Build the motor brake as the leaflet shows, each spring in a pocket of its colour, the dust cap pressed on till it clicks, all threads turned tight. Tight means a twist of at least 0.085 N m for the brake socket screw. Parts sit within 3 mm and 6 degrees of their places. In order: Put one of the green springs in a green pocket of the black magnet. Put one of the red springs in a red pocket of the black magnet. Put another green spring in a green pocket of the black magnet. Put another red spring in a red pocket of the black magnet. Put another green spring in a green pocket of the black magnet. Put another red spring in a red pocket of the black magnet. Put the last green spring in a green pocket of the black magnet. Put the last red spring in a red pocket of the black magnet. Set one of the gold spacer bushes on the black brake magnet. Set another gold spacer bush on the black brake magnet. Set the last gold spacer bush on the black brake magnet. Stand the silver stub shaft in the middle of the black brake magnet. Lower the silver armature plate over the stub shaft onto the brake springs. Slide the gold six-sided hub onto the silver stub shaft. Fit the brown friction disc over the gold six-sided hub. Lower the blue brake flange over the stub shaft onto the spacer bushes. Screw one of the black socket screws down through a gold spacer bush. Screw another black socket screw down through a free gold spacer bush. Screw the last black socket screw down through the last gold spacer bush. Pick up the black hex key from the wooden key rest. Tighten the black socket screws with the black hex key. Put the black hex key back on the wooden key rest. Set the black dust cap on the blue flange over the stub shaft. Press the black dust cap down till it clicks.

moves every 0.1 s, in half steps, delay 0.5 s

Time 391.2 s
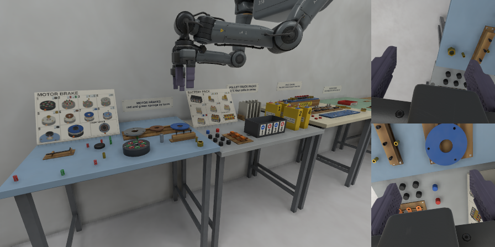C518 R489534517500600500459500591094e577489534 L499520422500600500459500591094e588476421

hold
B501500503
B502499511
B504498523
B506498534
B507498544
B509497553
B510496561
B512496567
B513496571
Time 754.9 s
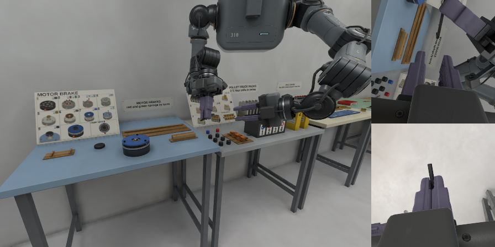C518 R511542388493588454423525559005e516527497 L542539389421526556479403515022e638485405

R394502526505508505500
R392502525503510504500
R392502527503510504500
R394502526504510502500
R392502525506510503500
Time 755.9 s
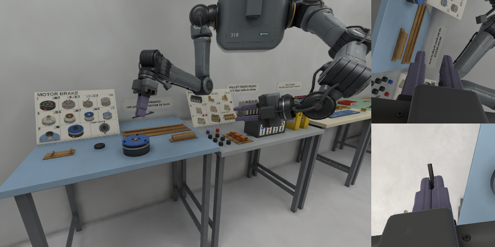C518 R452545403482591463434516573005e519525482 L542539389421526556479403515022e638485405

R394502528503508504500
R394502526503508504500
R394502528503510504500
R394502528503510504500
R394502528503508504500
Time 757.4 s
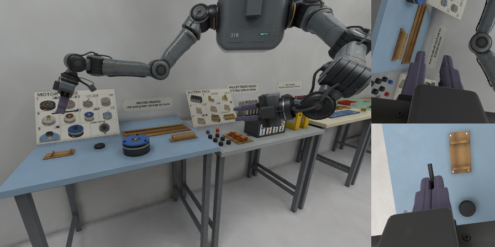C518 R362547424466592479454503589005e458497478 L542539389421526556479403515022e638485405

hold
R502502498500500500500
hold
hold
hold
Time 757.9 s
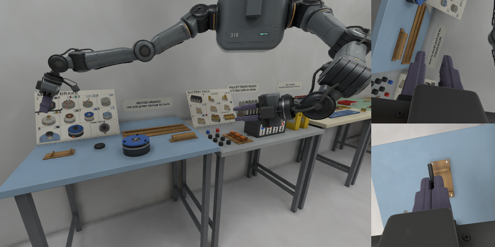C518 R346547429462591482458500591005e448482476 L542539389421526556479403515022e638485405

R500506498e500504500 L500506500
R500516498e500516500 L500516500e500516500
R500528500e500528500 L500528500e500528500
R500538502e500536500 L500538500e500538500
R500546500e500540498 L500546500e496542500
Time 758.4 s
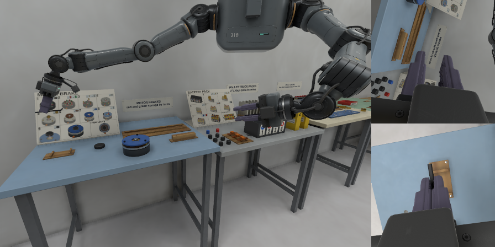C518 R346548429462591482458500591005e448482476 L542539389421526556479403515022e638485405

R500550500e498538498 L500550500e492542501
R500548500e498536498 L500548500e494540501
R498538500e500538500 L500540500e500538500
R500538498e500540500 L500538500e502540500
R500540500e500540500 L500540500e502540500
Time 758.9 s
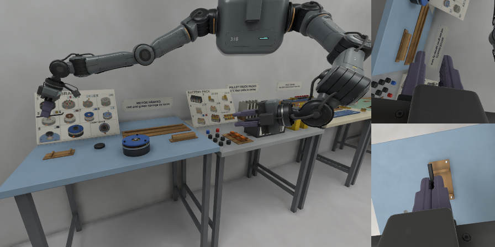C518 R346555429462591482458500591005e448490475 L542546389421526556479403515022e637493405

R500542500e500540500 L500542500e500540500
R500542500e500542500 L500542500e500540500
R500540500e500542500 L500540500e500540500
R500538500e500542502 L500536500e502540500
R500540500e500540500 L500540500e500542500
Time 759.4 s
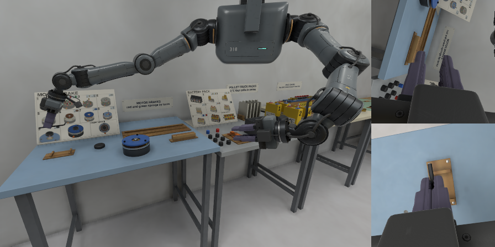C518 R346567429462591482458500591005e447500475 L542558389421526556479403515022e636505405

R500538500e500540500 L500540500e500540500
R500538500e500540500 L500540500e500540500
R500540500e500540500 L500540500e500540500
R500540500e500540500 L500538500e500540500
R500538500e500542500 L500536500e502540500
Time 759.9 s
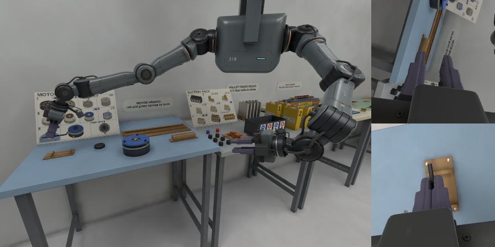C518 R346579429462591482458500591005e447512475 L542570389421526556479403515022e636516405

R500530500e502544502 L500532500e508540499
R500520500e502538502 L500522500e510532499
R500510500e502518502 Le504516500
hold
hold
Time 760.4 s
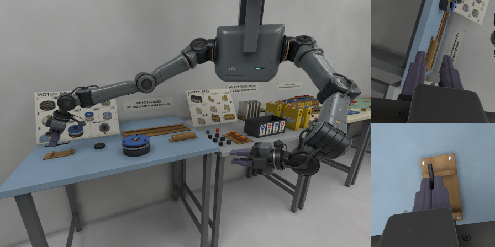C518 R346590429462591482458500591005e448523475 L542581389421526556479403515022e636527405

hold
L500502500
hold
R500504500
R500508500
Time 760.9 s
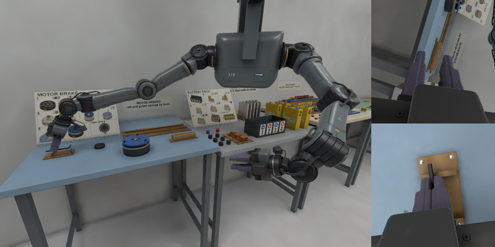C518 R346594429462591482458500591005e448528475 L542584389421526556479403515022e638531405

R500512500
R500512500
R500510500
R500510500
R500510500
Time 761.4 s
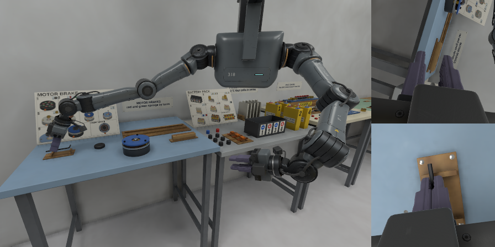C518 R346594429462591482458500591005e448528475 L542585389421526556479403515022e637531405

hold
hold
hold
R502502500500500500513
hold
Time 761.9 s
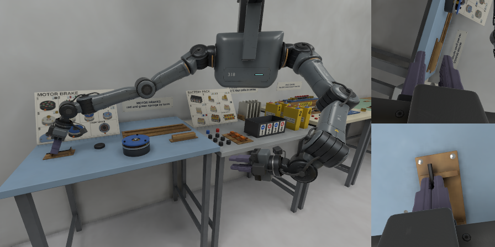C518 R346597429462591482458500591005e447526474 L542585389421526556479403515022e637531405

hold
hold
hold
hold
hold
hold
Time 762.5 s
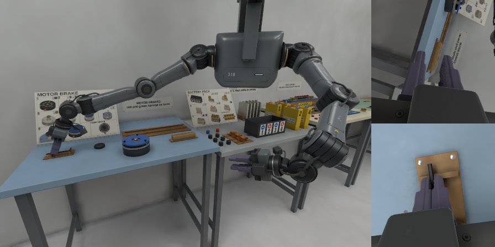C518 R346597429462591482458500591006e447526474 L542585389421526556479403515022e637531405

hold
R500492500e498490500 L500492500e502492500
R500478500e498476500 L500478500e502478500
R500464500e500464500 L500466500e500464500
R500454500e502460500 L500454500e502458500
R500446500e502464502 L500446500e508456501
R502452500e502462502 L500452500e504458498
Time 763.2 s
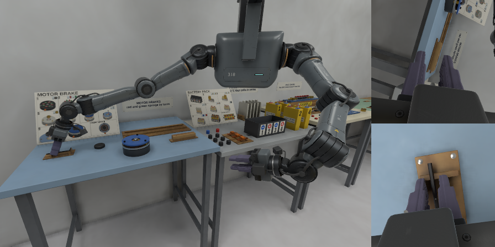C518 R346597429462591482458500591018e447525474 L542584389421526556479403515022e638531405

R502458500e500458500 L502458500e500458500
R500458500e500456498 L500458500e500458500
R500458500e500458500 L500458498e500458500
R502460500e500458500 L500458500e500458500
R500458500e500456500 L500458500e500458500
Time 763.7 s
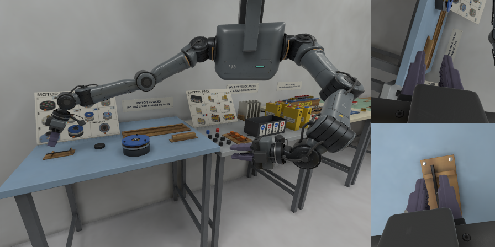C518 R346584429462591482458500591018e447515475 L542571389421526556479403515022e639520405

R500462500e498454498 L500464500e496458500
R500474500e497454496 L500476500e492462499
Re496474498 L500488500
L500498500
hold
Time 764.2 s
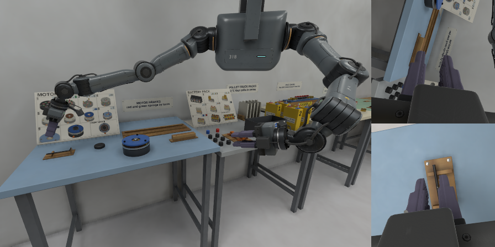C518 R346572429462591482458500591018e447503475 L542559389421526556479403515022e639508405

hold
hold
R523510513501508492540
R547524526500516484540
R572540541501522476540
